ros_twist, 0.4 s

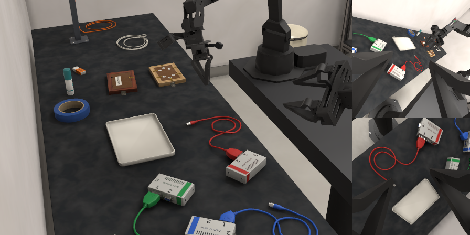R 415 -208 184, -2 36 -93, 38 87 33, 66. L 332 119 285, 56 -75 -34, -67 -66 35, 66. Camera 811 897 773, -23 -82 -52, -96 29 -4

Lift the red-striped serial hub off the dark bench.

right_twist: {linear: {x: 0.027, y: 0.281, z: -0.096}, angular: {x: -0.51, y: -0.62, z: 1.19}}
right_gripper: {position: 0.066}
left_twist: {linear: {x: 0.000, y: 0.000, z: 0.000}, angular: {x: 0.00, y: 0.00, z: 0.00}}
left_gripper: {position: 0.066}
